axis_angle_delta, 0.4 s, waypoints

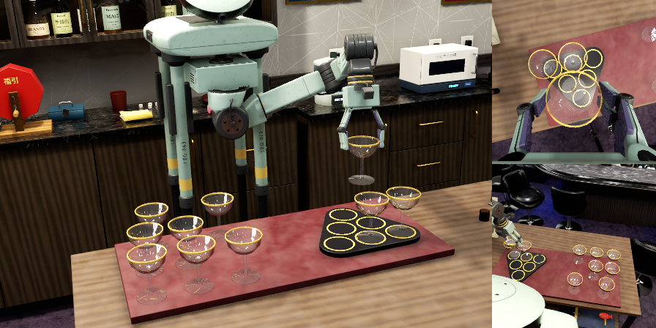R 694 221 257, 25 -7 -97, -25 -97 1, 81. Base. Camera 1957 -476 714, -90 27 -33, 30 95 -5

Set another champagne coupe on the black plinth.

position: 0.7 2.3 -7.6; rotation: 0.07 0.03 1.00 4.7; gripper: 7.7
base: 0.0 0.0 0.0
